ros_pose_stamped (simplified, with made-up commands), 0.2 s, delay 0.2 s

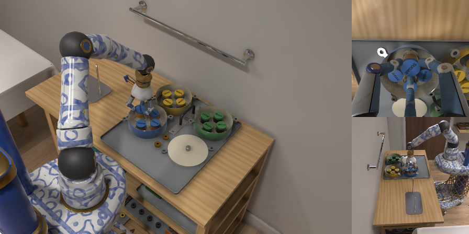R 502 158 79, -1 11 -99, 87 -48 -6, 37, tips 0 -26 147, 23 14 146, -23 13 146. Base. Camera -269 -582 1121, 57 41 -71, 62 -78 5
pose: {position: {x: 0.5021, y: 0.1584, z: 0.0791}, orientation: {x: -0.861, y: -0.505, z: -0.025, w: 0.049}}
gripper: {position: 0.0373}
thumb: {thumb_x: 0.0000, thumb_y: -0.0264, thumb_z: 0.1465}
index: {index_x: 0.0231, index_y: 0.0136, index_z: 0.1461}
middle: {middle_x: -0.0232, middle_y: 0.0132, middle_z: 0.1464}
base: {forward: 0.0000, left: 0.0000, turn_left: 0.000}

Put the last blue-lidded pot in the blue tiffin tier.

pose: {position: {x: 0.5023, y: 0.1585, z: 0.0688}, orientation: {x: -0.862, y: -0.504, z: -0.029, w: 0.049}}
gripper: {position: 0.0228}
thumb: {thumb_x: 0.0000, thumb_y: -0.0174, thumb_z: 0.1435}
index: {index_x: 0.0141, index_y: 0.0076, index_z: 0.1431}
middle: {middle_x: -0.0132, middle_y: 0.0052, middle_z: 0.1424}
base: {forward: 0.0001, left: -0.0001, turn_left: 0.000}
